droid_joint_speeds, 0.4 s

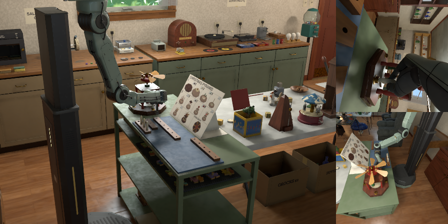R joints -16 12 67 73 -64 -156, 574 344 888, 63 57 -53, -60 79 14, 0, tips 19 43 148, 22 69 150, 8 53 79, -13 50 69. Torso joints 786. Base. Camera -529 -1707 1772, 47 79 -38, 86 -51 1

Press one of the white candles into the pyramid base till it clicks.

[0.00, 0.03, -0.12, 0.04, 0.02, -0.09, 1.00, 0.003, 0.013, -0.008, 0.002, -0.015, -0.007, 0.000, 0.003, -0.003, 0.000, 0.000, 0.000, 0.000, 0.000, 0.000, 0.000]
